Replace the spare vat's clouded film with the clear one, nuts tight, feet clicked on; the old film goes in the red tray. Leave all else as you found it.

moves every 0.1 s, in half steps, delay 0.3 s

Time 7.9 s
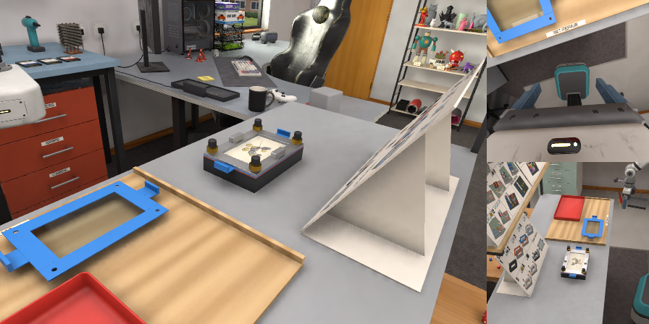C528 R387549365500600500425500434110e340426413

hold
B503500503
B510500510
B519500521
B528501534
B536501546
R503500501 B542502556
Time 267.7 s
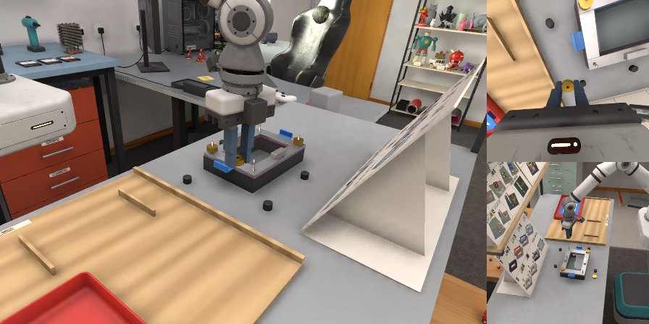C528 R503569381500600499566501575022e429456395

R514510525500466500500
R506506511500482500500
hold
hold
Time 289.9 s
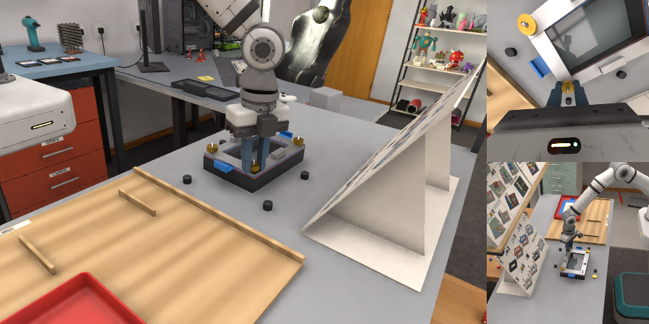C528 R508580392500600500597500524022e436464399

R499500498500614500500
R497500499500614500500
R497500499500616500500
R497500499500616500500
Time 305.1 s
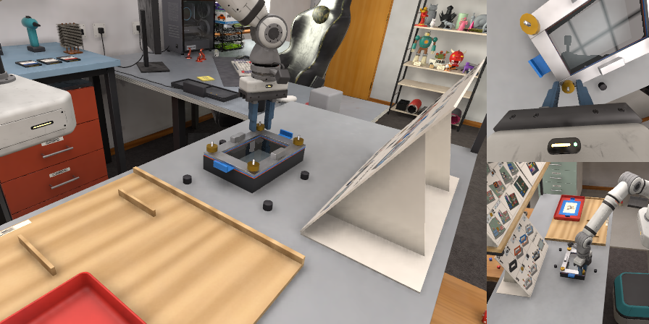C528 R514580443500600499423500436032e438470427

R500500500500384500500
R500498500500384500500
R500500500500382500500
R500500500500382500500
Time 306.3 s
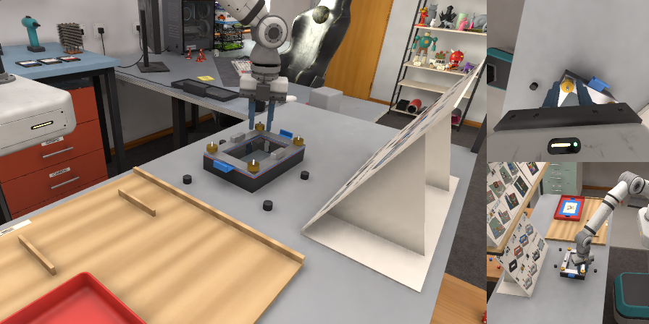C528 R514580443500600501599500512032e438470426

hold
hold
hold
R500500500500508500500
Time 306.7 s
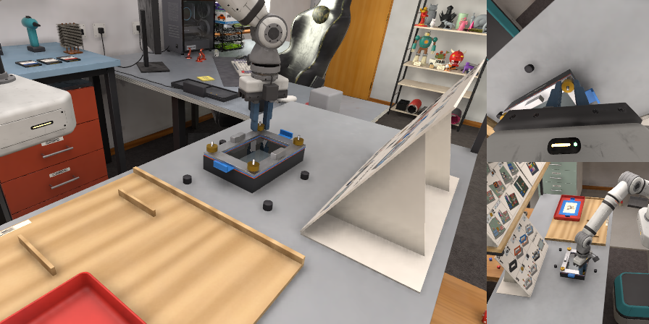C528 R514580443500600500591500542022e438470426

R500500500500548500500
R500500500500592500500
R500500500500612500500
R500500500500616500500
R500500500500618500500
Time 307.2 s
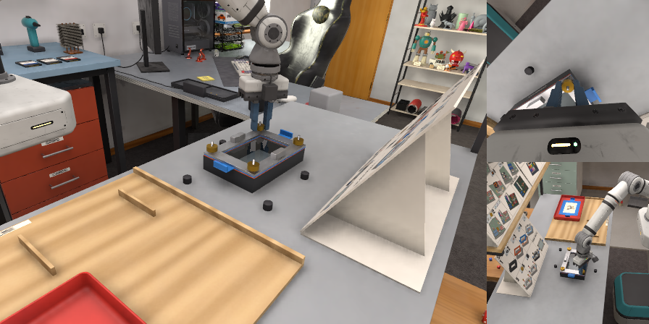C528 R514580443500600500598500519022e438470426

R500500500500618500500
R500500500500616500500
R502500499500616500500
R502500499500618500500
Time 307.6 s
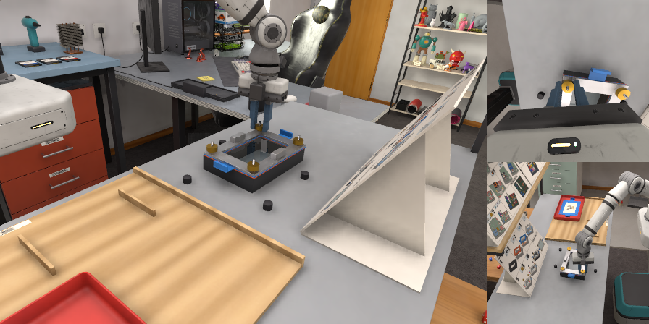C528 R513580443500600500579500439022e438469426

R502500499500618500500
R502500499500616500500
R502500499500616500500
R502500499500618500500
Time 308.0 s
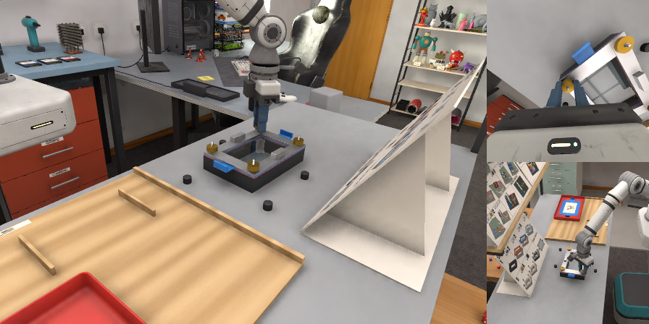C528 R513580443500600500506500400022e438470427

R501500497500618500500
R499500498500616500500
R499500498500616500500
R499500498500618500500
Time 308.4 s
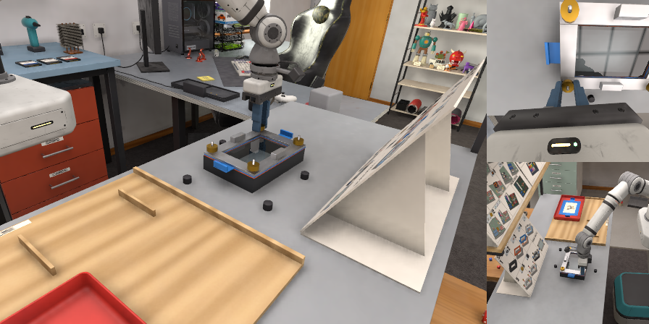C528 R514580443500600500428500430022e438470427

R499500498500618500500
R499500498500616500500
R499500498500616500500
R499500498500618500500
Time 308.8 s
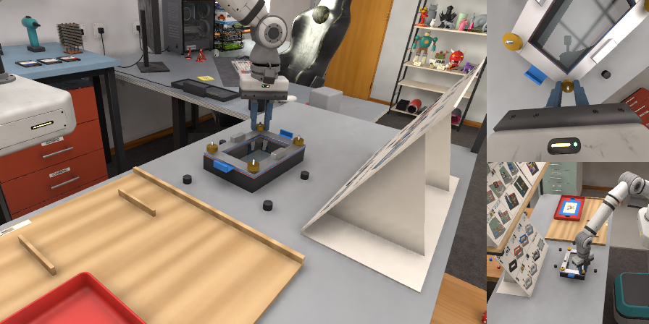C528 R514580443500600500400500509022e438470427

R497500499500610500500
R497500499500570500500
R497500499500526500500
hold
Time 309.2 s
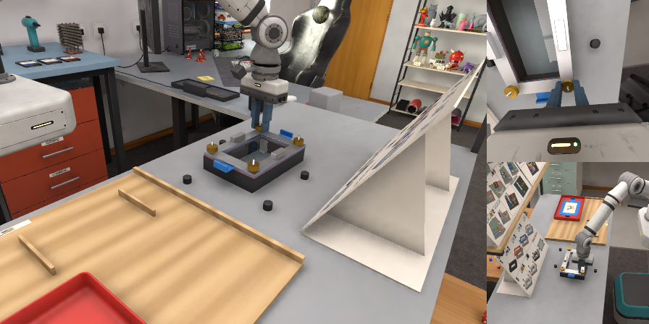C528 R514580443500600500448500586022e438470426

hold
R497500499500500500510
hold
hold
hold
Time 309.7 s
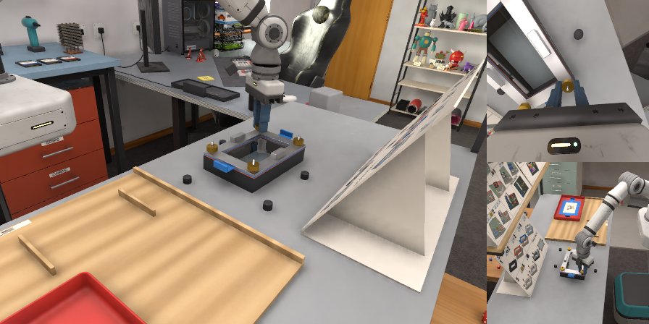C528 R514580443500600500459500591022e438470426

hold
hold
R500500500500474500500
R500500500500428500500
R500500500500396500500
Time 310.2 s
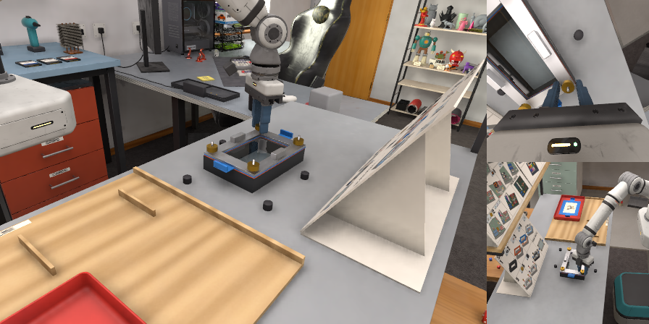C528 R514580443500600500459500591032e438470426

R500500500500384500500
R500498500500382500500
R500498500500382500500
R500500500500384500500
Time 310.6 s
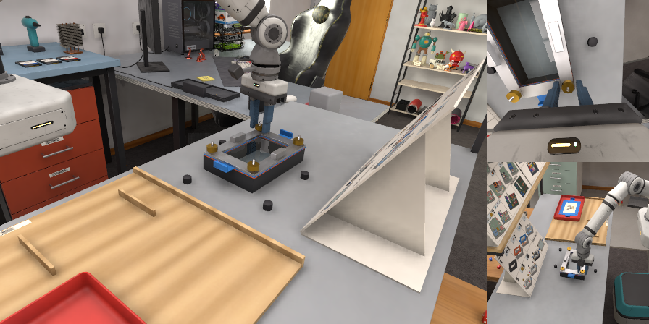C528 R514580443500600500412500547032e438470426

R498500501500384500500
R498500501500384500500
R500498500500382500500
R500500500501382502500
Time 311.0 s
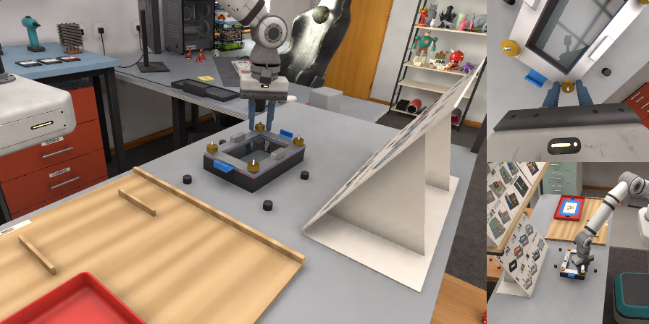C528 R514580443500600500403500474032e438470427

R500500500501384502500
R500500500500384500500
R500498500499384498500
R500498500500382500500
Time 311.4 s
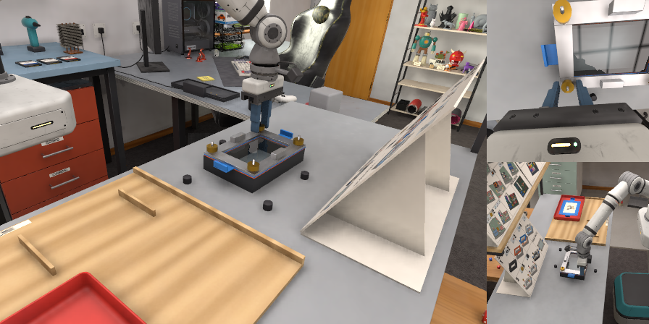C528 R514580443500600500466500406032e438470426

R500500500500382500500
R500500500500384500500
R498500501500384500500
R500498500500384500500
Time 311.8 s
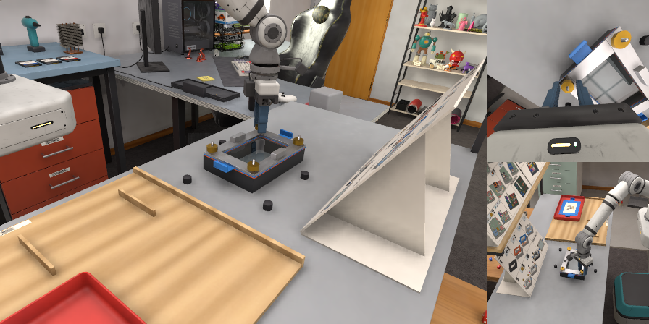C528 R514580443500600500540500408032e438470426

R500500500500382500500
R500500500500382500500
R500500500500384500500
R500498500500410500481
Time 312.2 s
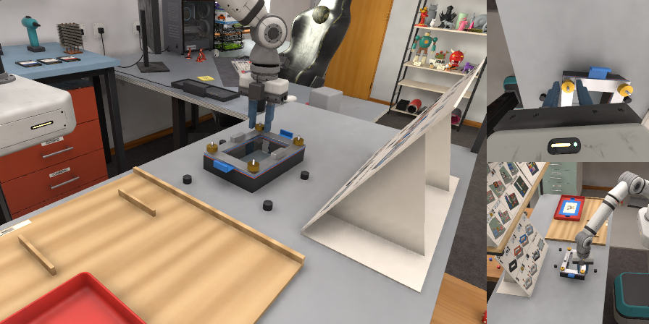C528 R514580443500600500595500469032e438470426

R500500500500454500500
hold
R500500500
hold
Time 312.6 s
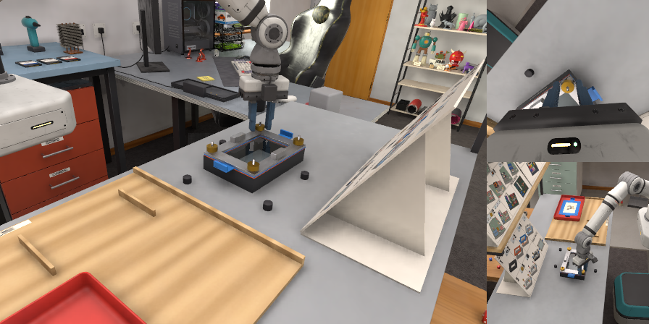C528 R514580443500600500592500540027e438470426

hold
R500500500500526500500
R500500500499570498500
R500500500499604498500
R500500500500616500500
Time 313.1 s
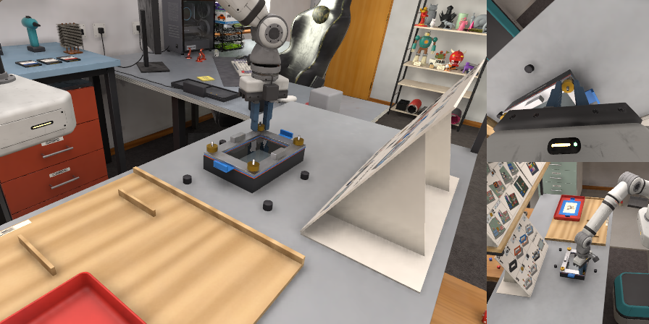C528 R514580443500600500592500540022e438470426

R500500500500618500500
R500500500500616500500
R500500500500616500500
R500500500500618500500
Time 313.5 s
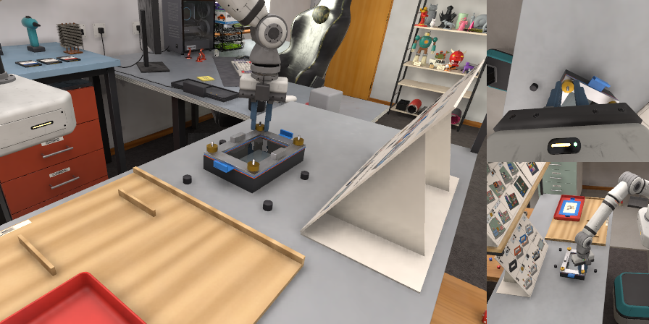C528 R514580443500600500594500467022e438470426

R500500500500618500500
R500500500500616500500
R500500500500616500500
R500500500500618500500
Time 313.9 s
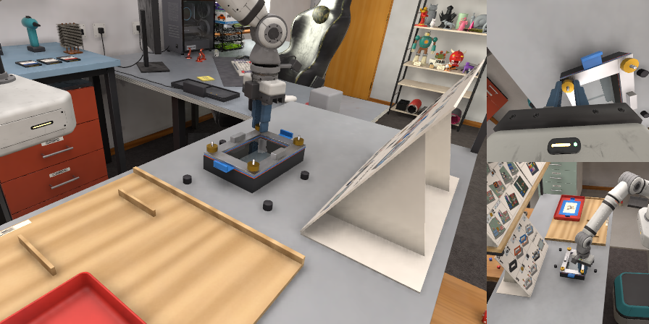C528 R514580443500600500527500404022e438470426

R500500500500618500500
R499500498500616500500
R499500498500616500500
R499500498500618500500
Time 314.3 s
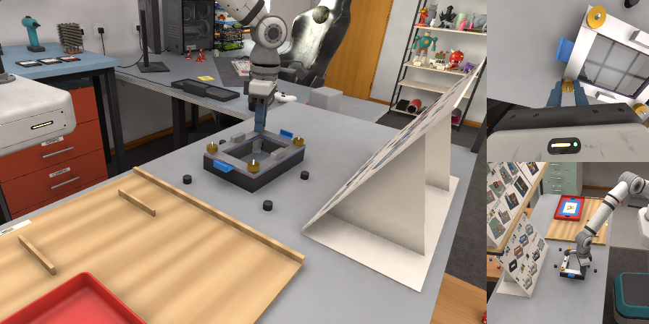C528 R514580443500600500454500411022e438470426

R499500498500618500500
R499500498500616500500
R499500498500616500500
R499500498500618500500
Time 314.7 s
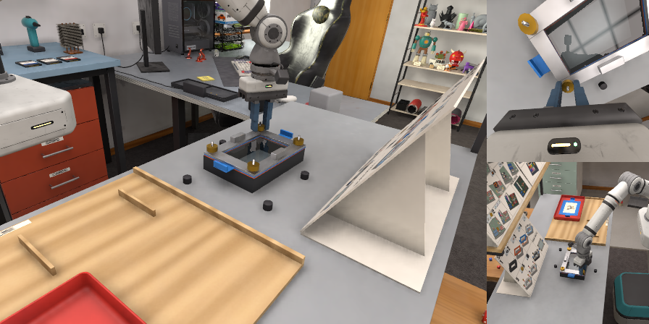C528 R514580443500600500403500477022e438470426

R499500498500618500500
R499500498500618500500
R499500498500592500500
R499500498500546500500
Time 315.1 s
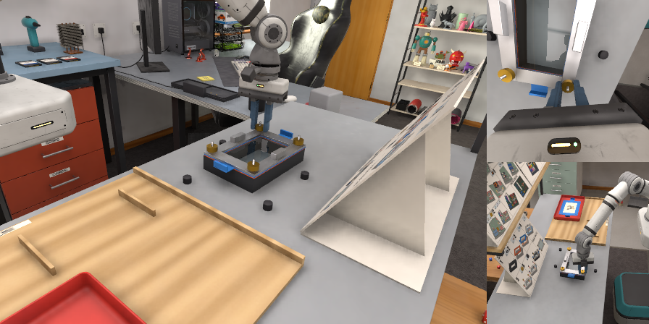C528 R514580443500600500419500558022e438470426

hold
hold
R499500498500500500510
hold
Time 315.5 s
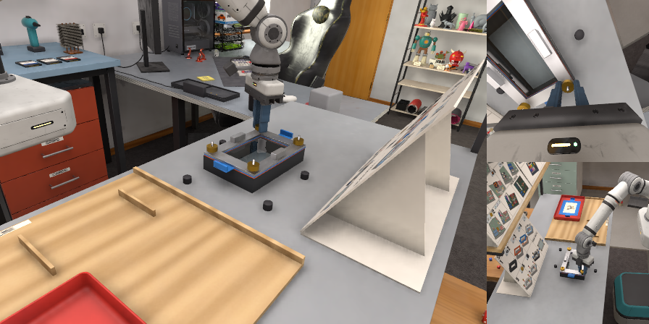C528 R514580443500600500459500591022e438470426

hold
R498500501
R499500503500490500500
R501500502500452500500
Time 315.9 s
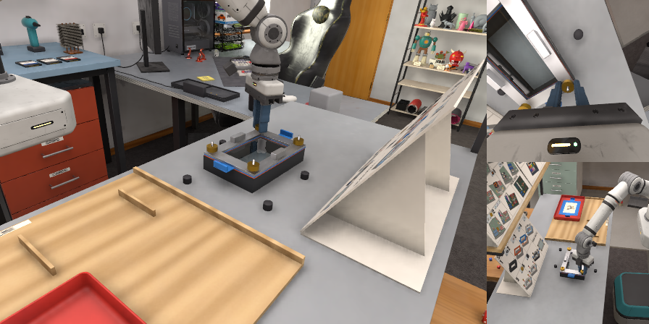C528 R514580443500600500459500591032e438470426

R500500500500410500500
R500500500500388500500
R500498500500384500500
R500498500500386500500
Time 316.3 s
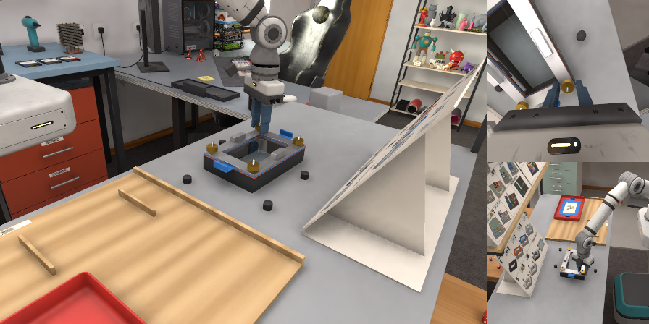C528 R514580443500600500431500573032e438470426

R500500500500386500500
R500500500500384500500
R500500500500384500500
R500498500500384500500
